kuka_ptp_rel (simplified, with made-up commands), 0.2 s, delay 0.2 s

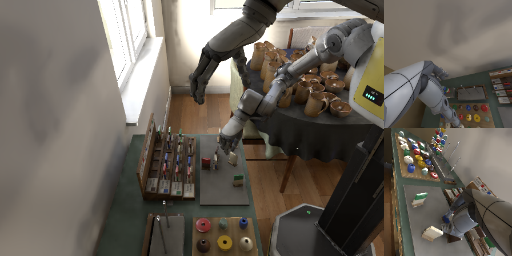R joints -12 46 -21 130 20 -59 25, 448 -327 105, 5 0 -100, 96 27 5, 7, tips 16 34 134, 16 68 136, 7 47 80, -11 43 71. L joints 114 31 -72 71 -100 87 -116, 647 -89 599, 0 0 -100, -100 0 0, 104, tips 9 10 133, 25 -112 135, 6 -113 135, -11 -113 131. Torso joints 865. Base. Camera 898 335 888, -30 -71 -64, -91 41 -3

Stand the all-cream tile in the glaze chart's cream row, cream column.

R: PTP_REL {A1 -0.35, A2 0.34, A3 -0.08, A4 0.25, A5 0.15, A6 0.18, A7 -0.32}
R: GRIP(7.3)
